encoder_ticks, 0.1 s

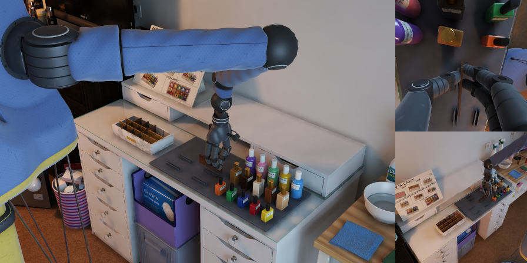R joints 90 48 -124 103 -58 -5 -28, 669 -350 83, -5 1 -100, -99 15 5, 0, tips 0 -10 176, 15 10 178, -15 10 178. Torso joints 831. Base. Camera -639 -1132 1136, 71 48 -51, 55 -83 -1
3074,2597,633,3223,1394,1990,1725,0,0,-10,176,15,10,178,-15,10,178,831,0,0,2048

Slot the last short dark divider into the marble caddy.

3088,2586,629,3229,1381,1998,1662,0,0,12,163,15,-8,169,-15,-8,169,831,0,0,2048
